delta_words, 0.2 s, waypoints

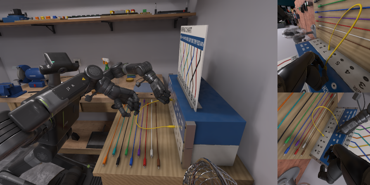R -32 317 482, 51 56 -66, 61 31 73, 12, tips 17 28 107, 18 66 108, 7 43 74, -10 40 66, -21 39 60. L 156 368 713, 81 58 7, 13 -30 94, 0, tips 19 -36 105, 18 -57 108, 6 -45 63, -10 -43 56, -22 -42 51. Base. Camera 513, -2 41 91, 100 4 0

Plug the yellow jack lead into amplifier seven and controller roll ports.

R right 1 tipaway 0 open 1t501500500i500500500m500500500r500500500l500501499 L right 9 down 1 away 4 tipright 1t501480487i505520487m500501500r499502501l500500500 B500500500
